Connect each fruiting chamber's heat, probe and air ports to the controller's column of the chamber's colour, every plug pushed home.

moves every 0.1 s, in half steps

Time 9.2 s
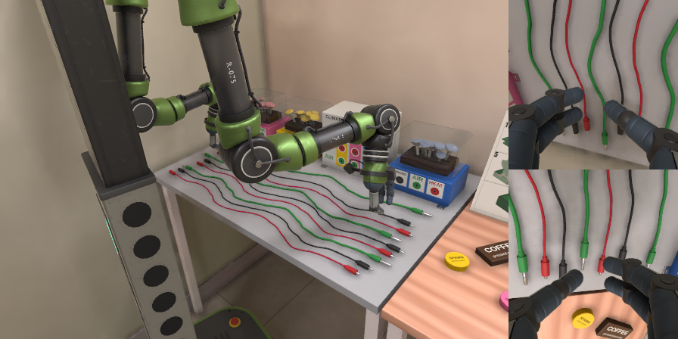C530 R574649449525596514553474581020t500481645i512518647m488518647e488588419 L462650564515594531421530446021t500520646i512482647m488482647e407585492

B537497499
B532498498
B527498499
B522499499
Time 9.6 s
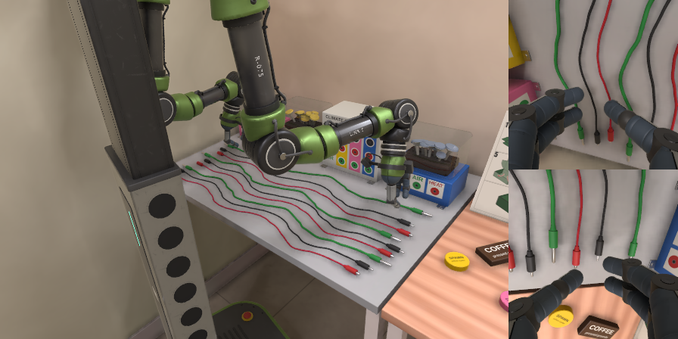C530 R586649455525596514553474581020t500481645i512518647m488518647e501588425 L474650570515594531421530447021t500520646i512482647m488482647e420585498

B516499499
B510499499
hold
hold
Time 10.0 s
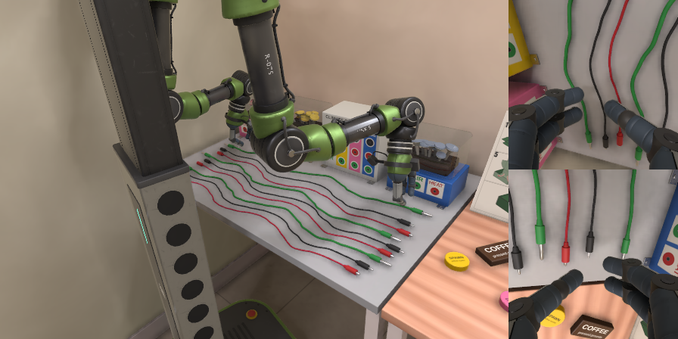C530 R589649456525596514553474581020t500481645i512518647m488518647e505588427 L477650572515594531421530447021t500520646i512482647m488482647e424585501

R498498498 L496498501
R505500507 L491502516
R516506519 L485504536498498500500
R529510531498502502500 L476508562494498501500
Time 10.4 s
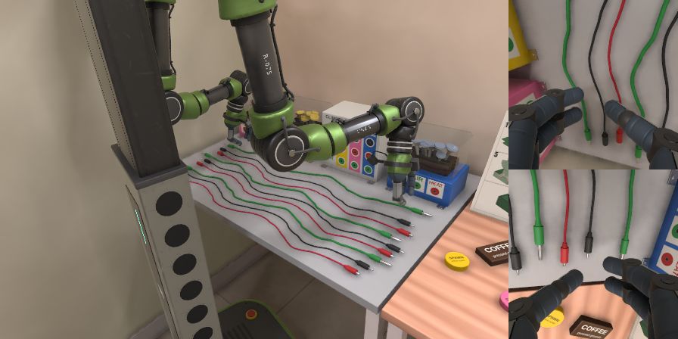C530 R590649457525596514553474581020t500481645i512518647m488518647e507588428 L476650575515594531421530446021t500520646i512482647m488482647e425586501

R536516540497502505500 L464512585493496504500
R546520548496504509500 L455518601489496506500
R552528555494506511500 L447522612487494507500
R554536557491508516500 L446528617485492509500
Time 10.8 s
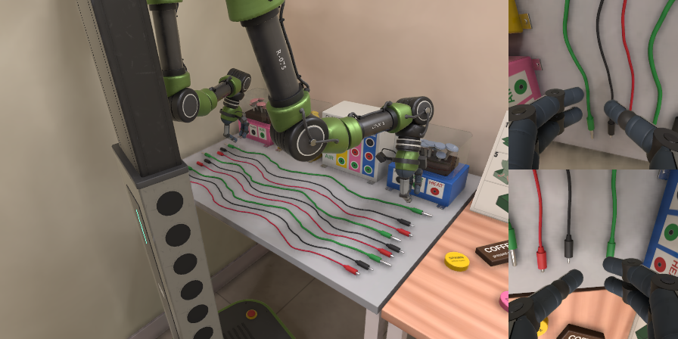C530 R598653465521597511556479580020t500481645i512518647m488518647e517586434 L469654590512596525422524443021t500520646i512482647m488482647e435588509

R552544555490510520500 L444536619484492509500
R542548547490510520500 L450546610478490513500
R532550537491508518500 L456554598474490513500
R518548521493506514500 L467556570476490513500
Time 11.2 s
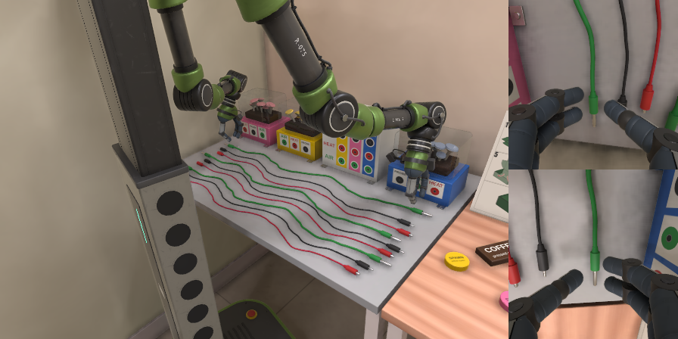C530 R605662473510599505562490578020t500481645i512518647m488518647e535578444 L462662608505599513424512436021t500520646i512482647m488482647e444588528

R508540511496504509500 L478550545480490510500
R502526502 L488534521
hold
L496506499
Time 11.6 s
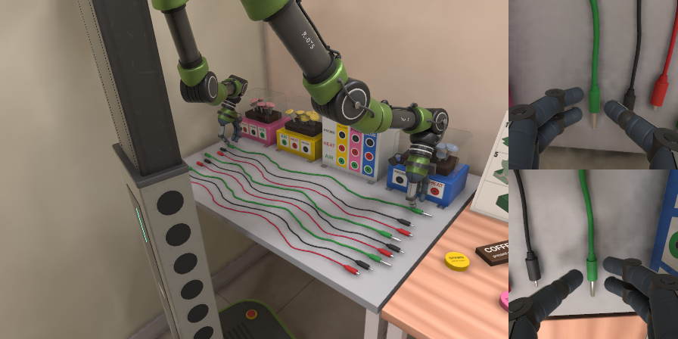C530 R605666474507600503563493577020t500481645i512518647m488518647e542573448 L459667612501600506426505433021t500520646i512482647m488482647e447586541

hold
hold
hold
hold
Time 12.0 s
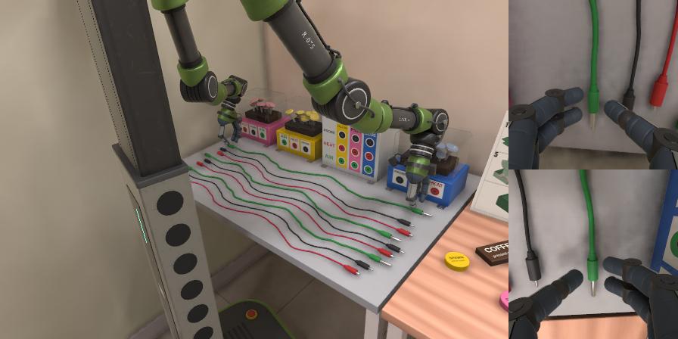C530 R605666473508600503563493577020t500481645i512518647m488518647e543573448 L459667612501600506426505433021t500520646i512482647m488482647e448586541

hold
R500500498 L502498498
R500500498
L502498498
hold
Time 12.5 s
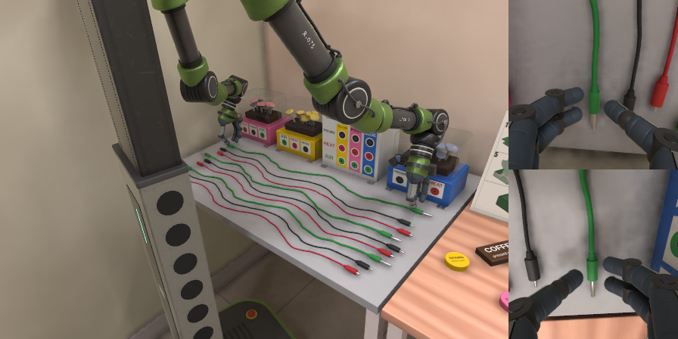C530 R606666474508600503563493577020t500481645i512518647m488518647e543573448 L460667612501600506426505433021t500520646i512482647m488482647e448586541

hold
hold
R500510498
R500522500500498502500
R500532500
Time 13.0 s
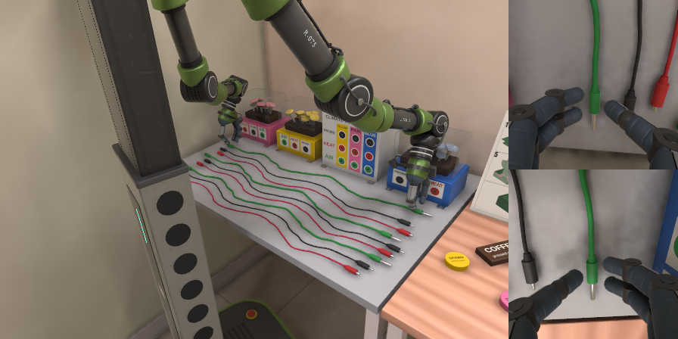C530 R606668474507600503563493577020t500481645i512518647m488518647e544572449 L460667612501600506426505433021t500520646i512482647m488482647e448586541

R500530498 L500498498
R496522493496498503500
R491512487495498505500
R487504484
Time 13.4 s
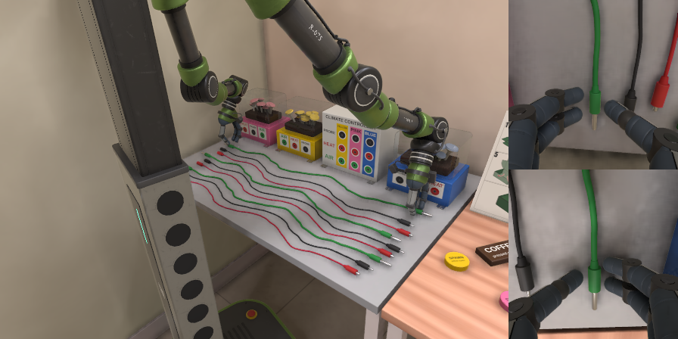C530 R605672473505600502562496578020t500481645i512518647m488518647e550568452 L460667612501600506426505433021t500520646i512482647m488482647e448586541

R484500481496500503500
R484498481
R484498481
hold
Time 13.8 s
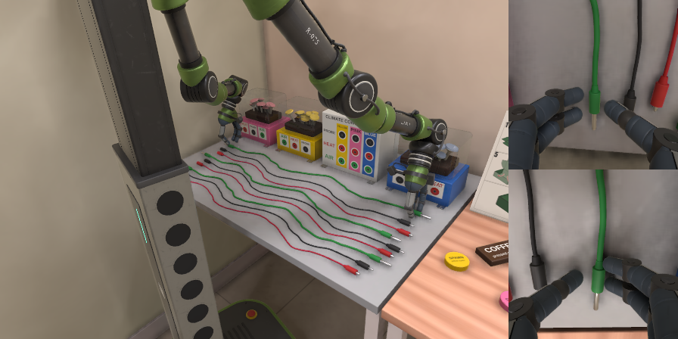C530 R603672471504600500562497578020t500481645i512518647m488519647e547570450 L460667612501600506426505433021t500520646i512482647m488482647e448586541

R492498491
hold
hold
hold
hold
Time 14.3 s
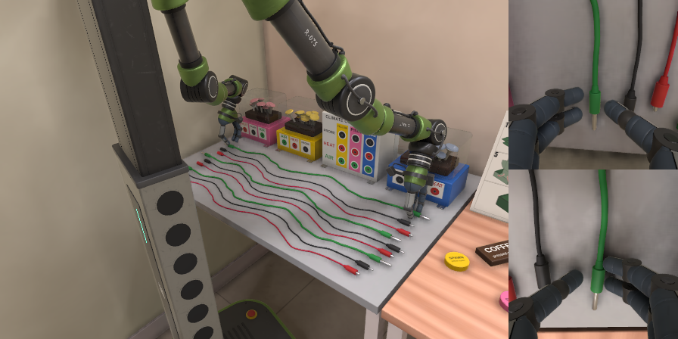C530 R603672470504600500562497578020t500481645i512519647m488519647e545572449 L460667612501600506426505433021t500520646i512482647m488482647e448586541

hold
R500498500502504500500 L498506498498500500500
R502500502502508500500 L498516498498498500500
R503500504500512498500 L498524498
R503502505500514498500 L500528498498496502500
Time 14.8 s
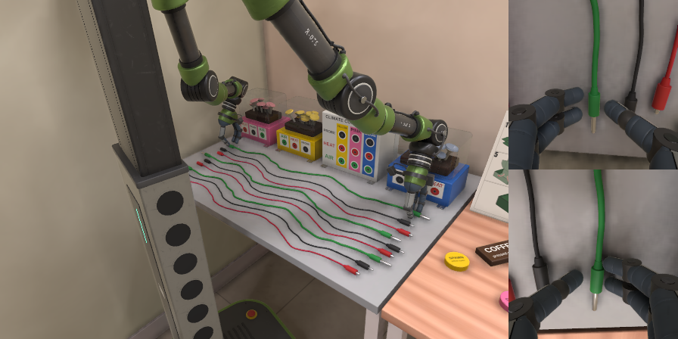C530 R603672470505600501565497576020t500481645i512519647m488519647e546571449 L460669612501600505426504433021t500520646i512482647m488482647e448585542

R503504504500512498500 L500524498
R500506502 L500520498
L498512498500500500500
R498504498502502500500
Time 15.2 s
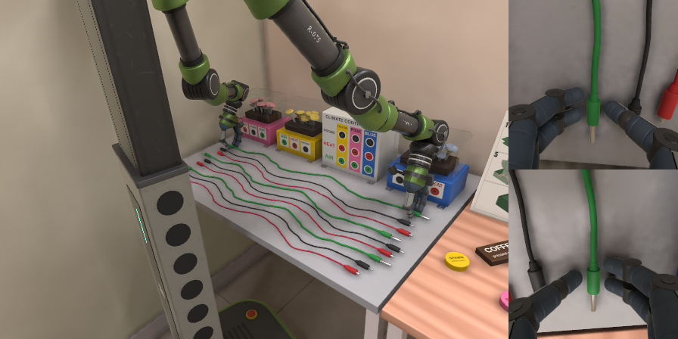C530 R604673471505600500569497572021t500480645i512519647m488519647e549569450 L460673612500600505427503432021t500520645i512482647m488482647e449584544

hold
hold
hold
R498504500500500500500t500504501i500494500m500494500 Lt500496501i500505500m500505500
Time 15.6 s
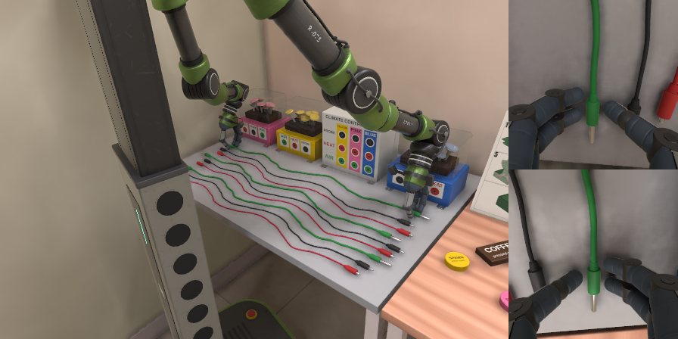C530 R604673471505600500569496572021t500480645i512519647m488519647e549568450 L460673612500600504427503432020t500519645i512482647m488482647e449584545

hold
Ri500494500m500494500 Li500506500m500506500
Rt500506500i500495500m500495500 Lt500494500i500505500m500505500
Rt500502499i500499499m500499499 Lt500495498i500504499m500504499
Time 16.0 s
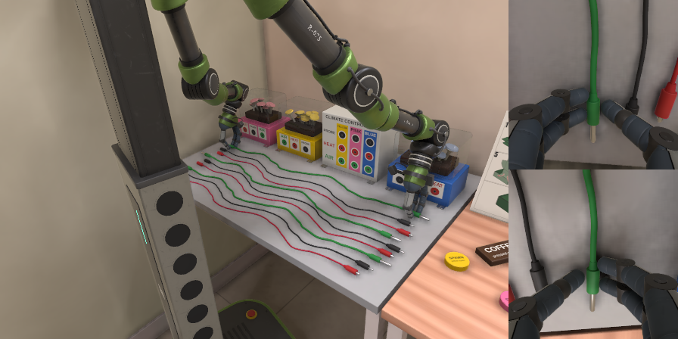C530 R603673470504600500569497572012t500483646i512512647m488512647e550568451 L459673611500600504427503432012t500516646i512488647m488487647e449584545

Rt500508497i500495498m500495498 Lt500486494i500510496m500510496
Rt500515494i500489496m500489496 Lt500480490i500515493m500516493
Rt500521490i500484493m500484493 Lt500479489i500516492m500517492
Rt500521490i500484493m500483493 Lt500480490
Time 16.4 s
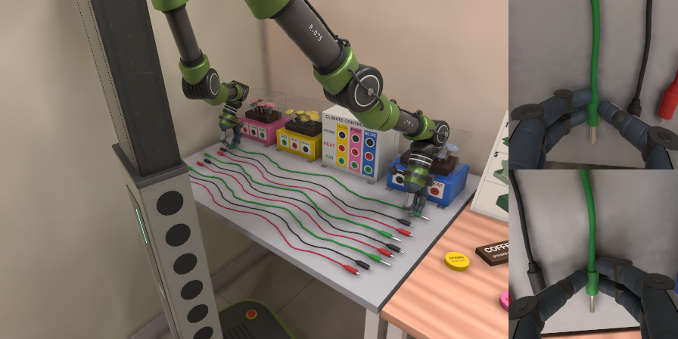C530 R604673471505600500569497572006t500487644i512510646m488510646e550568451 L460673612500600504427503432006t500512644i512490646m488489646e449584545

hold
Lt500481491
hold
hold
R498486498 L500484498
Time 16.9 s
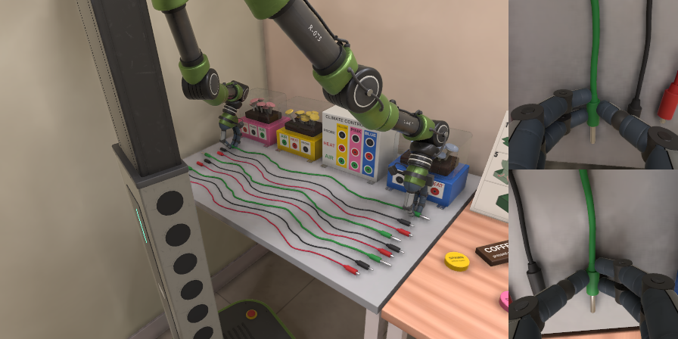C530 R604673471505600500569497572005t500488644i512510646m488511647e550568451 L460673612500600505427503432006t500512643i512490646m488489646e449584545

R498466500500498500500 L502468498500502500500
R495442505502488500500 L502456500500512500500
R490426510502476498500 L502454498502524498500
R479428518503464495500 L502456498502536498500
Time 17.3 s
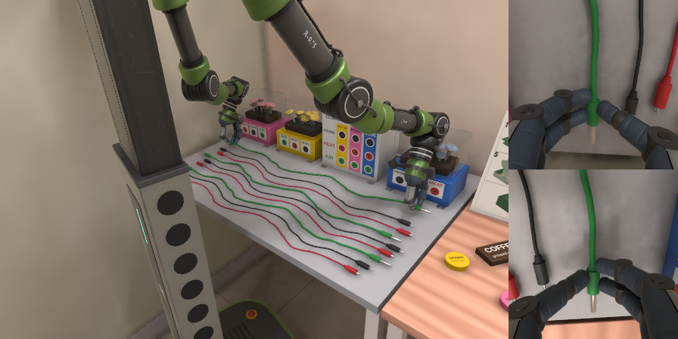C530 R604668472505600501567496574005t500488644i512510646m488511647e542574448 L460669612500600505425503434006t500512643i512490646m488489646e448585542

R469436529505456493500 L504460497502544498500
R461452538505452495500 L506466499500548498500
R458464545504450497500 L510470498500550498500
R455476550502450500500 L511474496500552498500
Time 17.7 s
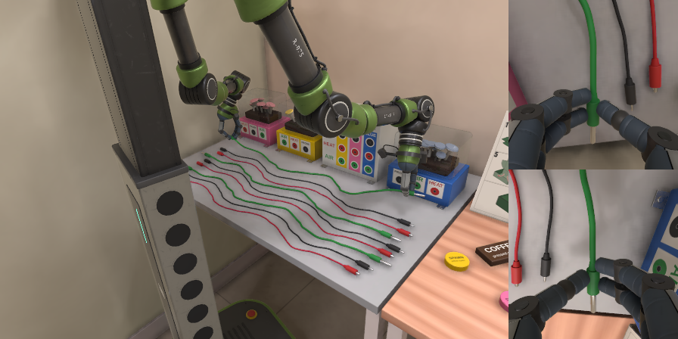C530 R599658477507600504548493588005t500488644i512510646m488511647e531579446 L461663612503600505412505454006t500512643i512490646m488489646e447586537

R455482552500450500500 L515476495502552498500
R455488550500450500500 L517478493502550498500
R454490548500448500500 L519482492502550498500
R456494545500448500500 L518484490502550498500
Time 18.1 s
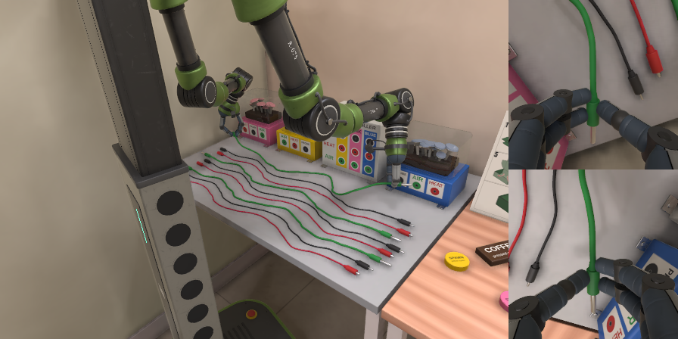C530 R592655486506600507518493598005t500488644i512510646m488511647e525581446 L464659611505600504402506483006t500512643i512490646m488489646e446587533

R456496545502448500500 L520490490501550496500
R458500545502450500500 L522492489501550496500
R458500545502450500500 L522494489502550498500
R460502545502450500500 L522496489502552498500
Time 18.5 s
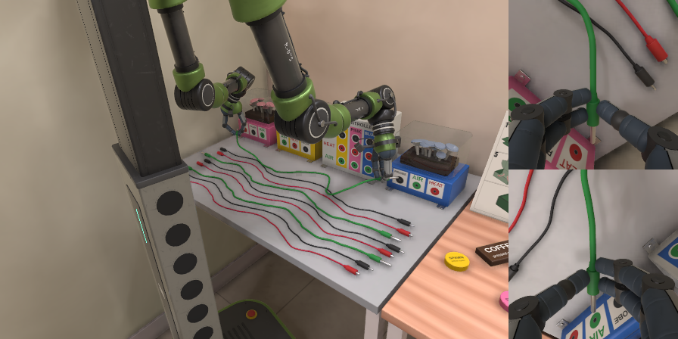C530 R585655494504600508490492599005t500488644i512510646m488511647e520583447 L467657610508600502401508511006t500512643i512490646m488489646e445588529

R458504545504450499500 L522496489502552498500
R458506547504450499500 L522498487502550498500
R456508547504450499500 L524500487502550498500
R457510549504450497500 L524502487501550496500
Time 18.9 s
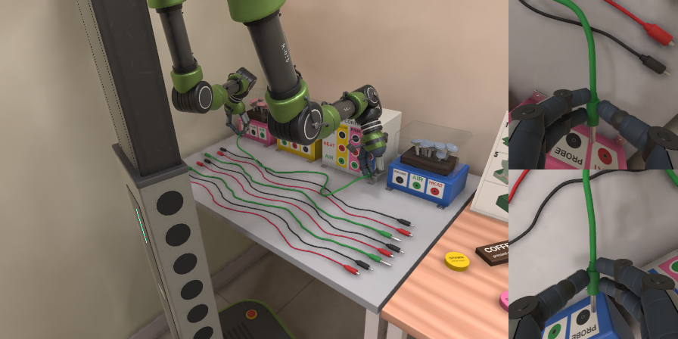C530 R578656502501599511463491593005t500488644i512510646m488511647e516584447 L471657608509600500408509538006t500512643i512490646m488489646e444588525

R455512550504450497500 L526504487501550496500
R454514554504450497500 L526506487501550496500
R452518558504450499500 L528510486502550498500
R449522563504452499500 L527514484502548498500
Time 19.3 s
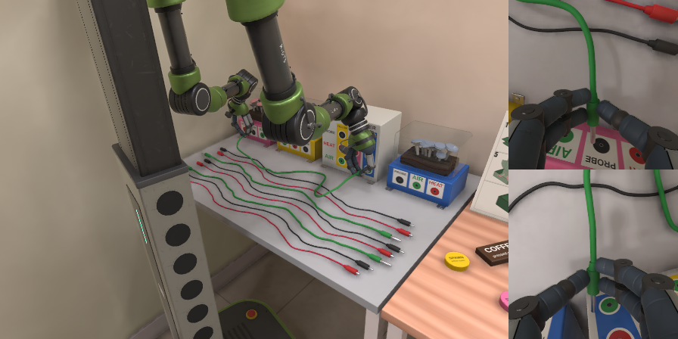C530 R571658510499599512439490579005t500488644i512510646m488511647e513584447 L476658607511599498422510562006t500512643i512490646m488489646e442588522

R452524565504456499500 L530518486502544498500
R459526559502468500500 L531524490500530498500
R471526551 L532530496500518498500
R484520532 L524524497
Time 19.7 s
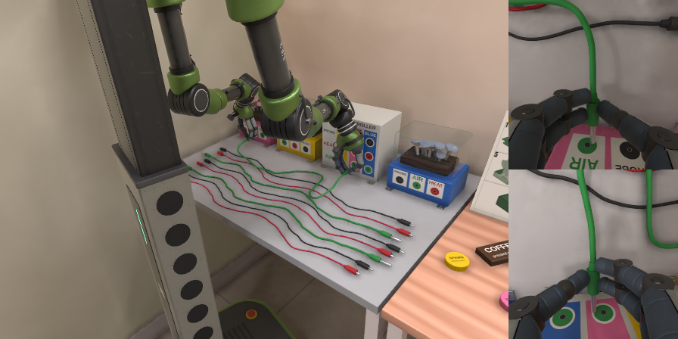C530 R564663520497599512425490565005t500488644i512510646m488511647e512583451 L480662605511599496436510576006t500512643i512490646m488489646e442588521

L514514499
R496504503
R498500498 L501500496
hold
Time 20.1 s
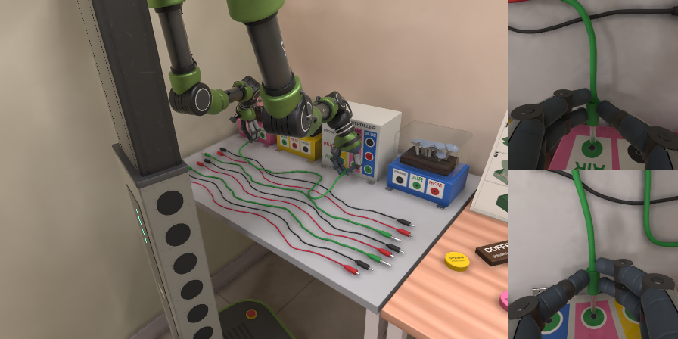C530 R564664523497599513424489564005t500488644i512510646m488511647e513582453 L482664605511599495437511577006t500512643i512490646m488489646e443588522

hold
hold
R505502503 L504502501
R507504507502502498500 L507502505502498500500
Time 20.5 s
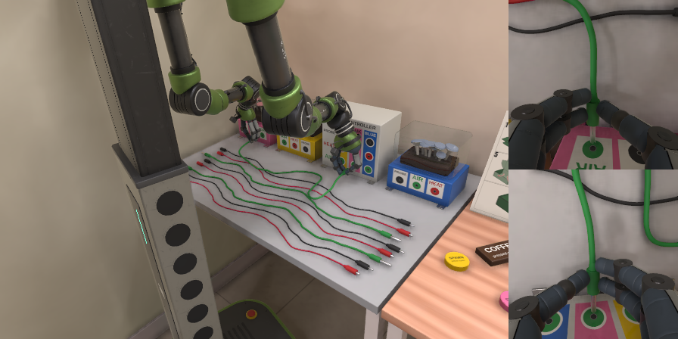C530 R564664523497599513424489565005t500488644i512510646m488511647e513582454 L483664605511599495437511577006t500512643i512490646m488489646e443588522

R510504510 L510502508
R513502512 L512500510
R513498512 L513498514
R515498513 L515496515
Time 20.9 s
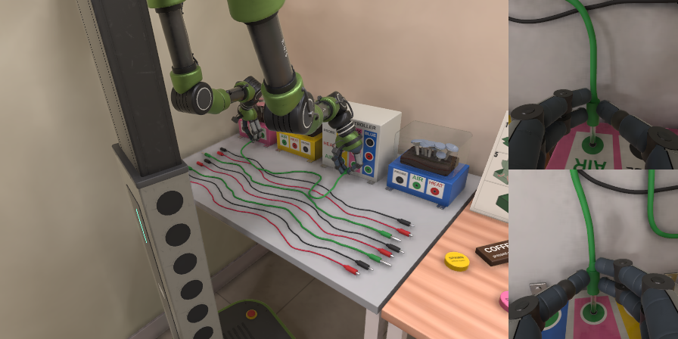C530 R566665525498599513425490565005t500488644i512510646m488511647e515581456 L484665607512599496436510576006t500512643i512490646m488489646e444588524

R517494515 L517494515
R520494517 L517494515
R517494513 L515494515
R515494513 L515494513
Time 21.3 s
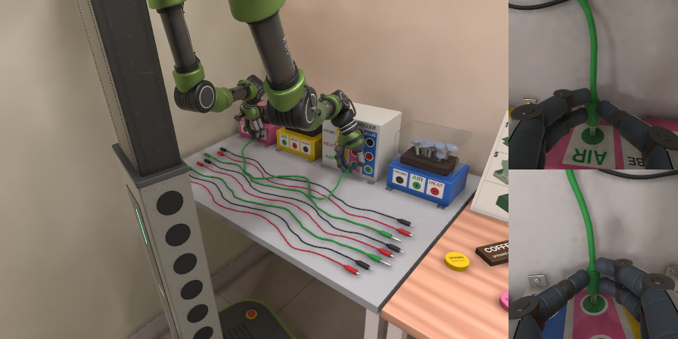C530 R568664527498599513425490565005t500488644i512510646m488511647e517579459 L487664609511599496436510576006t500512643i512490646m488489646e446588527

R515496513 L515494515
R515496513 L515496515
R516496517 L517496515
R520496518 L520496518
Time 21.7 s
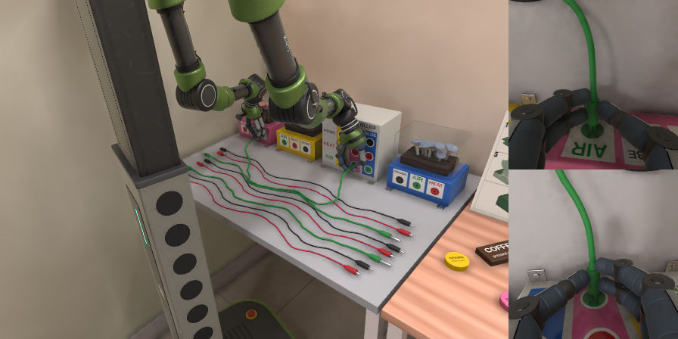C530 R569664528497599513425490565005t500489643i512510646m488511647e518578462 L488664610511599496436510576006t500512643i512490646m488489646e448588529

R520496520 L522496520
R520496520 L525496524504500497500
R520498520 L523496524
R518498517 L520498518
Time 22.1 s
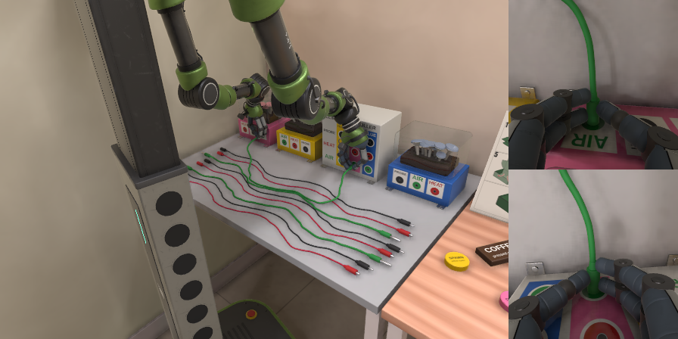C530 R571664530497599512425490565005t500489643i512511646m488511647e520576465 L490664612511599496436510576006t500511643i512489646m488489646e449587531

R518498517 L517496515
hold
R510498510 L510498508
R505498503 L505498503502500500500
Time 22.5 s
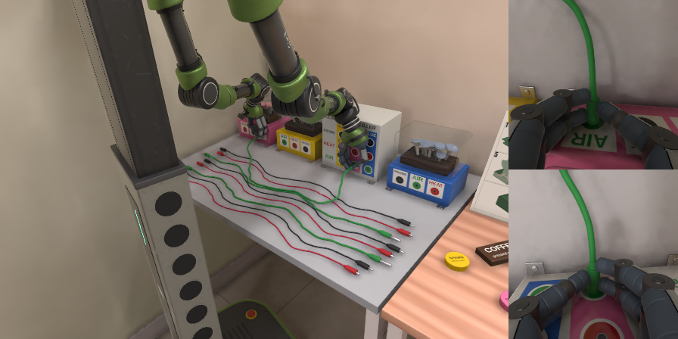C530 R571664530497599512425490565005t500489643i512511646m488511647e521575465 L490664612511599496436510576006t500511643i512489646m488489646e450587532

R500500500 L500500498
R500500498 L497500496
R500500498
hold
